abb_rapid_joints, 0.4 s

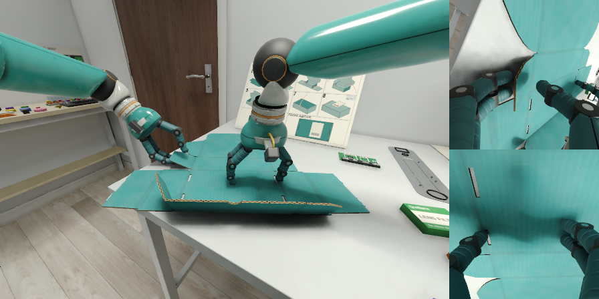R joints 81 40 -80 88 75 -73 -22, 511 -96 20, 15 2 -99, 3 100 2, 95, tips 0 -57 146, 12 55 147, -12 56 147. L joints 80 22 -73 11 131 -79 80, 612 108 33, -5 -65 -76, -5 -76 65, 30, tips 0 24 146, 12 -23 147, -12 -23 147. Torso joints 485. Base. Head -3 27. Camera 198 -5 251, 89 -5 -45, -5 -100 0
T_ROB_R: MoveAbsJ [80.9,40.4,-80.3,87.6,74.7,-72.7,-22.0], vmax, fine, tool0;
T_ROB_R: g_MoveTo 95.1;
T_ROB_R: Set_thumb [0.0,-56.8,145.6];
T_ROB_R: Set_index [11.5,55.1,146.8];
T_ROB_R: Set_middle [-11.5,55.8,146.8];
T_ROB_L: MoveAbsJ [80.3,22.2,-73.2,11.5,131.0,-79.1,79.9], vmax, fine, tool0;
T_ROB_L: g_MoveTo 30.1;
T_ROB_L: Set_thumb [0.0,24.3,145.7];
T_ROB_L: Set_index [11.5,-23.1,146.9];
T_ROB_L: Set_middle [-11.5,-22.6,146.8];
Set_torso [484.8];
Set_base [0.0,0.0,0.0];
Set_head [-3.0,27.0];

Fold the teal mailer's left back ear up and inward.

T_ROB_R: MoveAbsJ [80.9,38.8,-81.9,86.6,73.3,-73.5,-21.1], vmax, fine, tool0;
T_ROB_R: g_MoveTo 100.8;
T_ROB_R: Set_thumb [0.0,-58.8,144.6];
T_ROB_R: Set_index [11.5,62.2,147.4];
T_ROB_R: Set_middle [-11.5,56.2,146.8];
T_ROB_L: MoveAbsJ [78.8,27.6,-73.9,23.1,132.1,-73.4,83.9], vmax, fine, tool0;
T_ROB_L: Set_thumb [0.0,24.0,145.7];
T_ROB_L: Set_index [11.5,-22.3,147.2];
T_ROB_L: Set_middle [-11.5,-22.2,147.1];
Set_torso [483.6];
